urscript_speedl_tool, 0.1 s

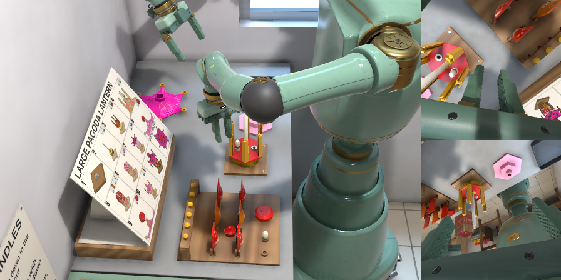R -106 924 1348, 47 85 -24, 48 -2 88, 110. L -18 1032 1073, 8 99 -13, -88 0 -48, 21. Base. Camera 1220, -4 70 71, 100 5 0

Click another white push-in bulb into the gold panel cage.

speedl(in_tool([0.000, 0.000, 0.000, 0.00, 0.00, 0.00]), a=5) # right
rq_move(0) # right
speedl(in_tool([0.136, 0.169, 0.086, -0.04, 0.00, 0.14]), a=5) # left
rq_move(194) # left
set_base([0.000, 0.000, 0.00])
